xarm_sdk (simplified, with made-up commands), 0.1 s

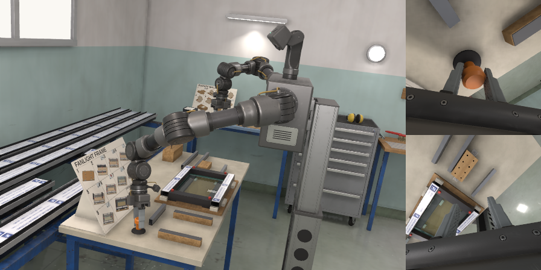R 397 -438 1129, 0 0 -100, -64 -77 0, 51. L 529 398 856, -16 24 -96, -66 70 28, 36. Base. Camera 64 1695 1593, 19 -95 -25, -97 -22 11
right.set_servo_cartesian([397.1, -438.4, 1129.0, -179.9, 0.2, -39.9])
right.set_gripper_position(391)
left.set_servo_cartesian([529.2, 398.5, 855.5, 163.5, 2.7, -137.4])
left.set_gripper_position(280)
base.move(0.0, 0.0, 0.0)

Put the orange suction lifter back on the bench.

right.set_servo_cartesian([397.6, -439.6, 1128.1, -179.9, 0.3, -39.9])
left.set_servo_cartesian([529.5, 397.0, 853.4, 163.5, 2.7, -137.4])
left.set_gripper_position(0)
